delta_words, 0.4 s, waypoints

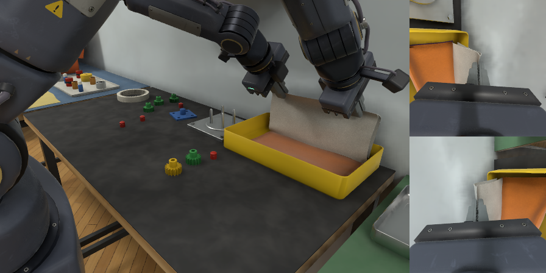R 306 196 560, 55 67 49, -51 74 -44, 2. L 185 197 695, 55 68 49, 50 -74 45, 3. Base. Camera 1144, 0 41 91, 100 1 0

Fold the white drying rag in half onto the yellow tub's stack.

R left 15 down 15 near 10 tipaway 0 close 1 L left 15 down 15 near 10 tipnear 2 tipleft 3 open 3 B501499500
